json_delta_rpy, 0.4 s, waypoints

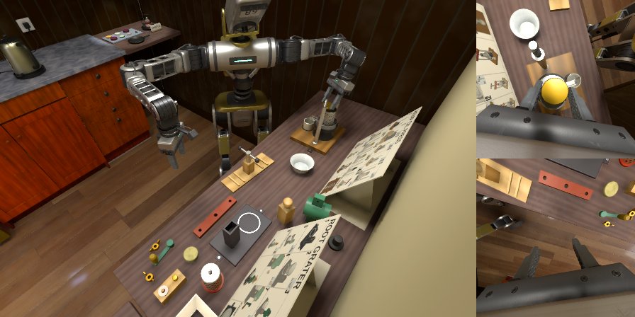R 523 -272 247, 0 0 -100, 97 -26 0, 63. L 220 379 217, 8 -33 -94, -97 -25 0, 51. Base. Camera 1130 -94 846, -69 4 -72, 9 100 -4

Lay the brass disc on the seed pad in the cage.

{"right": {"position": {"x": 0.0, "y": -0.1, "z": -0.1}}, "left": {"position": {"x": 0.0, "y": 0.0, "z": -2.0}, "rotation": {"roll": 0.0, "pitch": 0.0, "yaw": 0.1}, "grip": 0.41}}
